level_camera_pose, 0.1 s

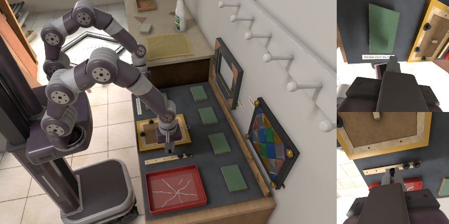R -39 842 621, 0 100 -1, 98 1 18, 13. L -164 814 949, 5 95 -32, 17 -33 -93, 0. Base. Camera 923, -4 71 71, 100 5 0
R490710405500600499598501518013 L459704487505595468517467407000 B500500500

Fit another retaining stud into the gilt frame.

R483710412499600500598501518000
